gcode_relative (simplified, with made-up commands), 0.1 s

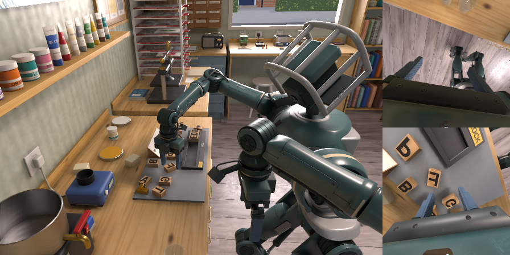R 496 -125 74, 0 0 -100, -90 44 0, 58. L 276 312 242, 0 0 -100, 0 -100 0, 110. Base. Camera 398 768 721, 1 -88 -48, -100 0 -2

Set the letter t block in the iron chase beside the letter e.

T1 G91 G1 X8.4 Y24.9 Z0.3 A0.1 B0.0 C-1.8 S57.8
